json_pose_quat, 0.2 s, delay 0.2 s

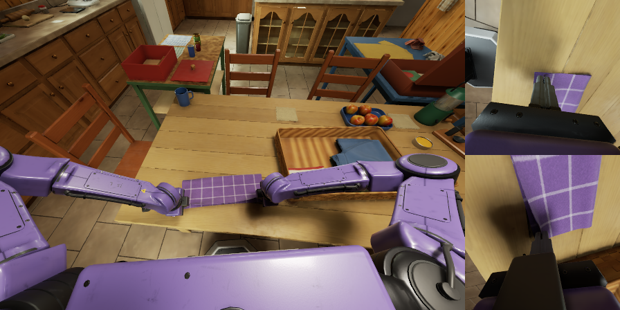R 345 -154 26, 21 0 -98, 98 0 21, 2. L 334 192 26, 21 0 -98, 98 0 21, 2. Base. Camera 122 -5 685, 57 -4 -82, -6 -100 0
{"right": {"position": [0.345, -0.154, 0.026], "rotation": [0.074, 0.704, 0.702, 0.072], "gripper": 0.002}, "left": {"position": [0.334, 0.192, 0.026], "rotation": [0.074, 0.704, 0.702, 0.076], "gripper": 0.002}, "base": [0.000, 0.000, 0.000]}

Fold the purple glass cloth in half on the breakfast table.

{"right": {"gripper": 0.024}, "left": {"position": [0.334, 0.193, 0.025], "rotation": [0.070, 0.704, 0.703, 0.073], "gripper": 0.024}}
